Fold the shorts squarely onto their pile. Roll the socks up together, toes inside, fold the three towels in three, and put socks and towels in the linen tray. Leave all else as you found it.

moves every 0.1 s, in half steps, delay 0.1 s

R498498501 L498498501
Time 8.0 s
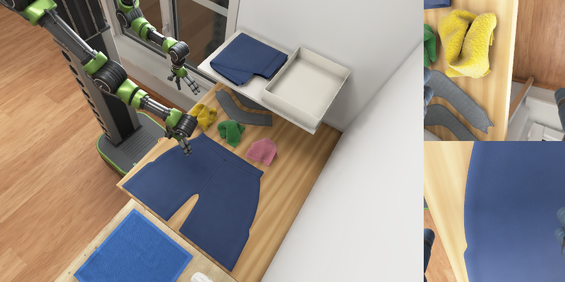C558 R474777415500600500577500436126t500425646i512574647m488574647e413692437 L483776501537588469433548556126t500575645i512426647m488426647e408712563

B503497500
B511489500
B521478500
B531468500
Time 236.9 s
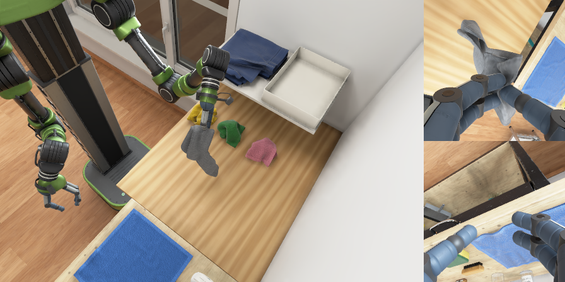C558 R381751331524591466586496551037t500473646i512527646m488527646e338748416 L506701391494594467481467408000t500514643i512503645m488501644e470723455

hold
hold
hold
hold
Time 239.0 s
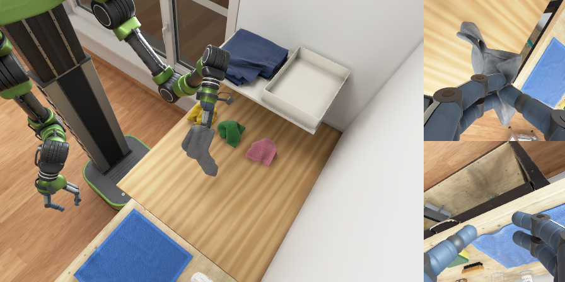C558 R381751331524591466586496551037t500473646i512527646m488527646e338748416 L506701392494594467482466408000t500514643i512503645m488501644e470724456

L480498566496500500500
L476498575496500500500
L475500578497500502500
L474500576495500503500
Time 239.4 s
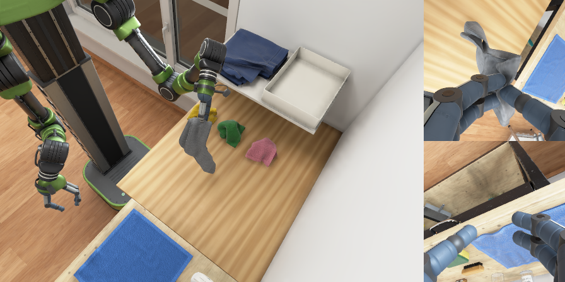C558 R381751331524591466586496551037t500473646i512527646m488527646e338748416 L503701403494593464482464409000t500514643i512503645m488501644e469728462

L474500576494500501500
L472500577494500501500
L472500577494500501500
L470500577494500501500
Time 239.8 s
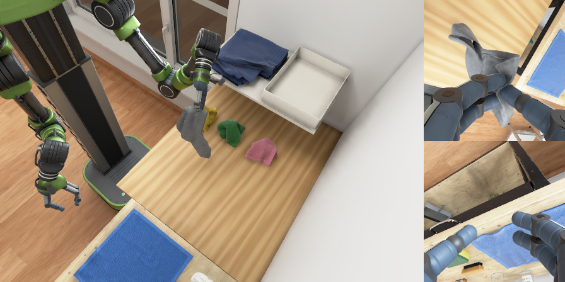C558 R381751331524591466586496551037t500473646i512527646m488527646e338748415 L498701417493592460482460410000t500514643i512503645m488501644e467732470

L470502574492500502500
L472508561492500502500
L476518543490502503500
L480532509
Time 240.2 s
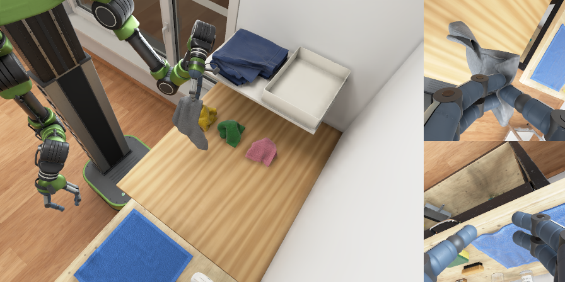C558 R381751331524591466586496551037t500473646i512527646m488527646e338748415 L494702427492589456482455412000t500514643i512503645m488501644e462736478

L483544478
L485552456
L484554447
L484550443
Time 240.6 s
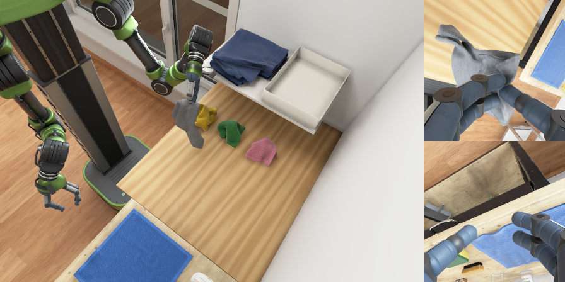C558 R381751331524591466586496551037t500473646i512527646m488527646e338748415 L492709423491589454482454413000t500514643i512503645m488501644e454741478

L483546441
L484540438
L483536434500498500500
L482534432502498499500
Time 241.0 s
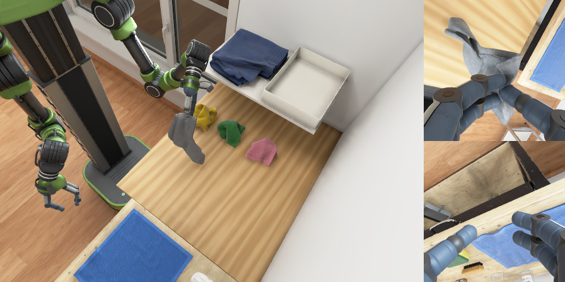C558 R381751331524591466586496551037t500473646i512527646m488527646e338748415 L489717413491589455482454413000t500514643i512503645m488501644e448743476

L482534432
L481536433502500499500
L482538435
L482544439
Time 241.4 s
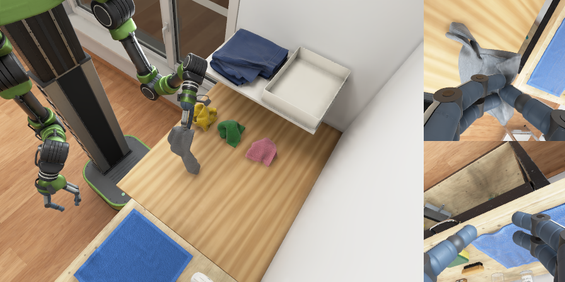C558 R381751331524591466586496551037t500473646i512527646m488527646e338748415 L487723401492589456483455412000t500514643i512503645m488501644e444743473

L484546443
L483550445
L483552445500500500500
L484556447
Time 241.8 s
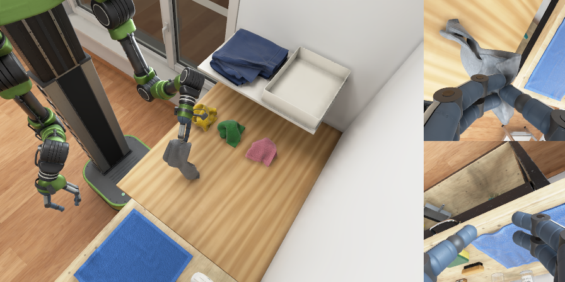C558 R381751331524591466586496551037t500473646i512527646m488527646e338748415 L484731391491589456482455412000t500514643i512503645m488501644e440744472

L485556449502500499500
L485558449
L483556450
L485556449
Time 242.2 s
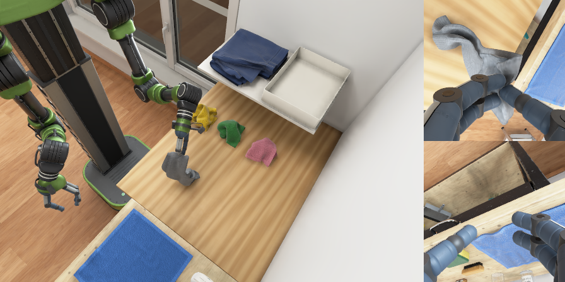C558 R381751331524591466586496551037t500473646i512527646m488527646e338748415 L482741382492590457482456412000t500514643i512503645m488501644e437745471

L486556451
L485556449
L485556449
L485554449502498499500
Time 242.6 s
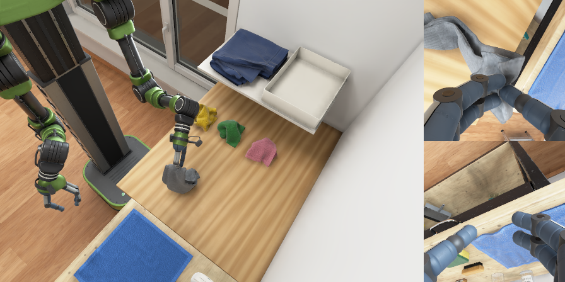C558 R381751331524591466586496551037t500473646i512527646m488527646e338748415 L480752372492590457482457412000t500514643i512503645m488501644e435745470

L485554449
L485554449
L484556447
L485556449500498500500
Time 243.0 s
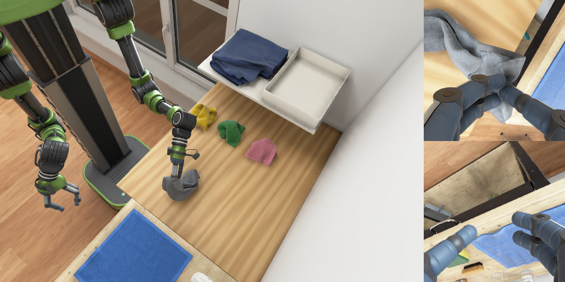C558 R381751331524591466586496551037t500473646i512527646m488527646e338748415 L478760364492591458483458411000t500514643i512503645m488501644e435744467

L483554450
L487544457
L490534466499498498500
L494520481
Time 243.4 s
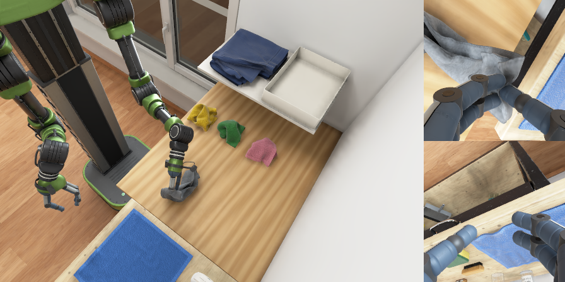C558 R381751331524591466586496551037t500473646i512527646m488527646e338748415 L476769355492591459484458411000t500514643i512503645m488501644e435743463

hold
hold
hold
hold
hold
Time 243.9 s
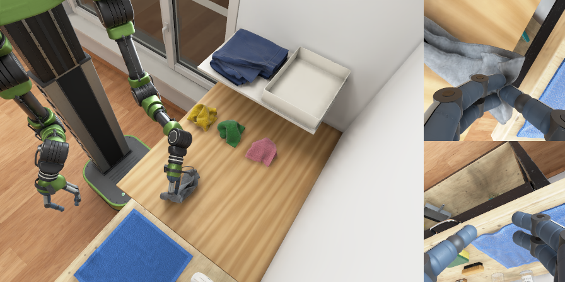C558 R381751331524591466586496551037t500473646i512527646m488527646e338748415 L475771353493591458484458411000t500514643i512503645m488501644e435743463

hold
L500498504
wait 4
L502488508
L507474517
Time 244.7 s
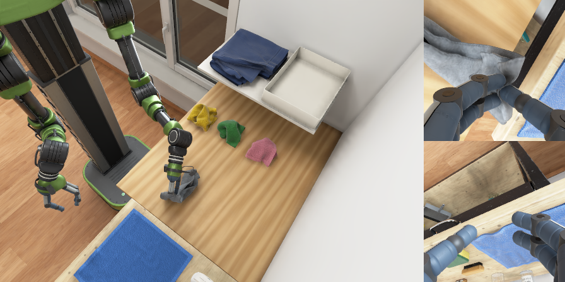C558 R381751331524591466586496551037t500473646i512527646m488527646e338748415 L475771354493591458484458411000t500514643i512503645m488501644e435743463

L512456530500502500500
L517444539
L519434547
L521432550500502500500
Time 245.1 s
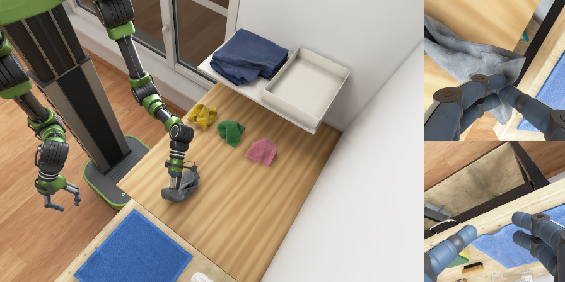C558 R381751331524591466586496551037t500473646i512527646m488527646e338748415 L478763359493591458483458411000t500514643i512503645m488501644e436744465

L519432551
L519434551
L518434552502502499500
L519434554
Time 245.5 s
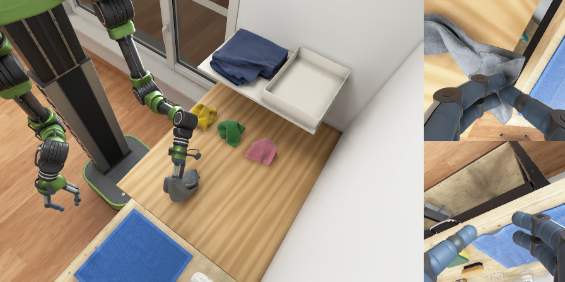C558 R381751331524591466586496551037t500473646i512527646m488527646e338748415 L481753367493591458482458411000t500514643i512503645m488501644e437744466

L520436555501504502500
L521438557
L521438557
L519438558500504500500
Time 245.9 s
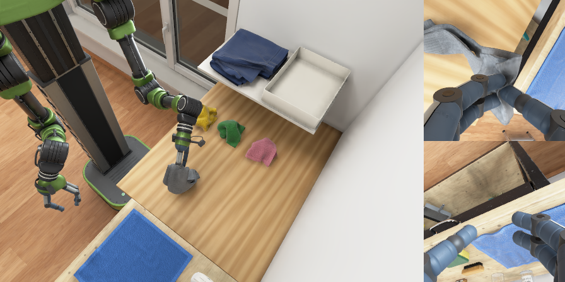C558 R381751331524591466586496551037t500473646i512527646m488527646e338748415 L484742376492591459481458411000t500514643i512503645m488501644e440743467

L519438558
L519438558498504501500
L517440559498504501500
L515440560498504501500
